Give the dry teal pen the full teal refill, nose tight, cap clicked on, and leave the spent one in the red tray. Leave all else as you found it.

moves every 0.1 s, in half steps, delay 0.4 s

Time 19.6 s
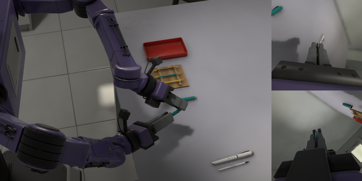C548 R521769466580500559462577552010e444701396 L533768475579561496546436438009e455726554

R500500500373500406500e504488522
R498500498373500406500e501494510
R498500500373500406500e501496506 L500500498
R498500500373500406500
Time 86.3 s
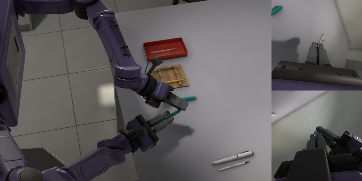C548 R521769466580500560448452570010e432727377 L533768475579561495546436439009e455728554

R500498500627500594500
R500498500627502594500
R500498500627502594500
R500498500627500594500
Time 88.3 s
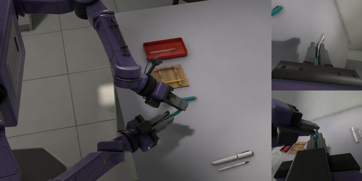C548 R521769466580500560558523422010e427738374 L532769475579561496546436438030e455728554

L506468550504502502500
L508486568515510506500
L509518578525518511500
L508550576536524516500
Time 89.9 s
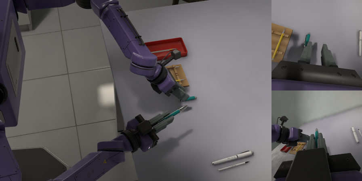C548 R522769466580500560558523422010e427738374 L536791507562578509526490404030e455729569

L498502502
hold
hold
L501516506
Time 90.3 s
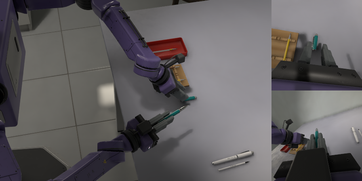C548 R522769466580500560558523422010e427738374 L537796511560579512520500402030e455730569

L503532510
L507544511
L509544509
L507530505
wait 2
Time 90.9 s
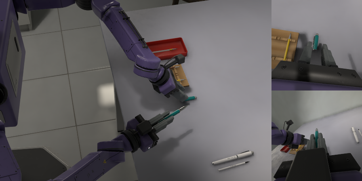C548 R521769466580500560558523422010e427738374 L537798512560579512520500402030e455732569

hold
L500500500
hold
L500500498500500500470
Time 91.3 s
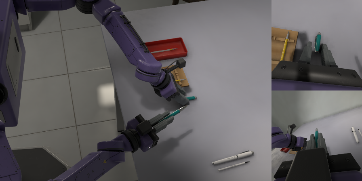C548 R522769466580500560558523422010e427738374 L538803513560579512520500402030e455734568

hold
hold
hold
L500496500
L500474500498498500500
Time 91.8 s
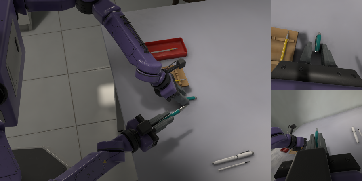C548 R521769466580500560558523422010e427738374 L538803513560579512520500402012e455734568

L502448496496496498500
L504432481485490494500
L508428463477484489500
L510432449466478486500
L513436440462476484500
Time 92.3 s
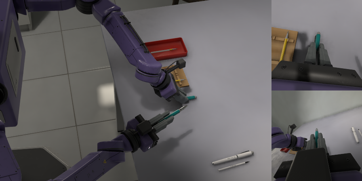C548 R522769466580500560558523422010e427738374 L538802513560579512520500402012e455733569

L513440438460474482500
L513440436460474482500
L513440438460474482500
L513440438460474482500
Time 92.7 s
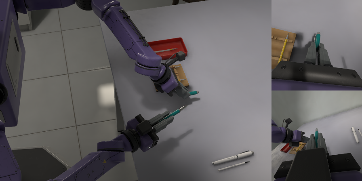C548 R521769466580500560558523422010e427738374 L539791507563577508528487405012e455730568

L513440438462474482500
L513440438462474482500
L511442438462476482500
L507444439464476482500
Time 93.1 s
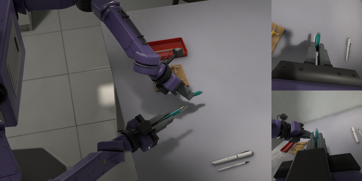C548 R521769466580500560558523422010e427738374 L541782498569573501538465415012e455730565

L492458443472482485500
L476470448481488490500
L474484465
hold
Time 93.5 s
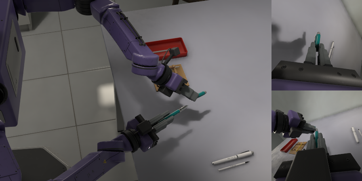C548 R521769466580500560558523422010e427738374 L543773489575566497545445429012e455730559

L491498493
hold
hold
hold
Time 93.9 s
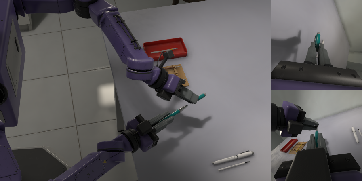C548 R521769466580500560558523422010e427738374 L540769481579561495546436439012e455729556

L474502481
L452502463
L440502452
L443500456
L452500463
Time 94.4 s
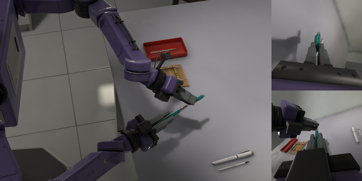C548 R521769466580500560558523422010e427738374 L540768481579561495546436439012e455729556

L460500470
L472500481
L480500484
L496500496
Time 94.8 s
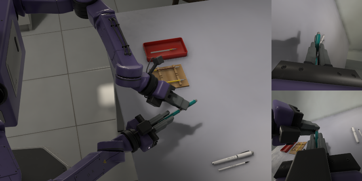C548 R521769466580500560558523422010e427738374 L532769474579561495546436439012e455727554

L513500509
L515500512
hold
hold
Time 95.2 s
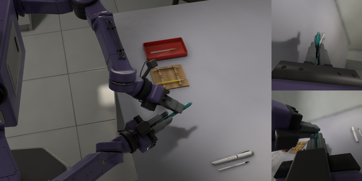C548 R520769466580500560558523422010e426738373 L529769473580560497547436439012e455727552

hold
hold
R498498498500500500520
hold
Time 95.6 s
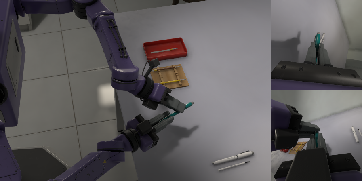C548 R522769467580501559558523422010e427738374 L531769474579561495546436439012e455727553

hold
hold
R485500490 L509500505
R458500468 L522500516
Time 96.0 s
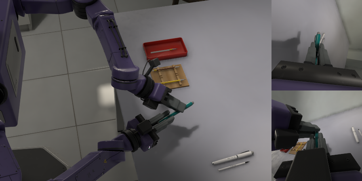C548 R522769466580501559558523422027e427738374 L531769474579561495546436439012e455727553

R436500453 L527508527506504503500
R428500448 L524520534515510506500
R439498457 L514536537525516509500
R461500474 L506552540534522514500
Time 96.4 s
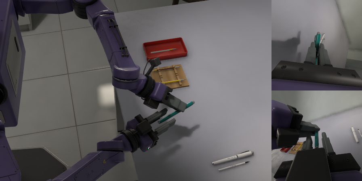C548 R520769465580501559558523422030e425738373 L532769475579562495546436439012e455728554

R481500488 L500562540540526516500
L497568543542528519500
L495568543544528519500
L495568543544528519500
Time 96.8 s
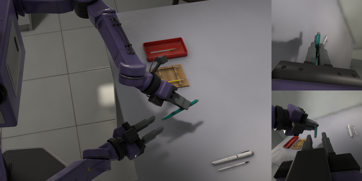C548 R510769458581501559558523421030e414736368 L535773480576565497544444430012e455729556

L495566543544528519500
L495566543544528519500
L495566543542528517500
L496564539540526516500
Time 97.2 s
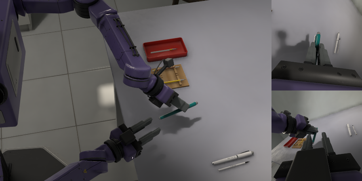C548 R509769458580501559558523422030e413736368 L535782486570571501538463415012e455729557

L495564531532520513500
L498564520521512508500
L497554510511506505500
L498536504
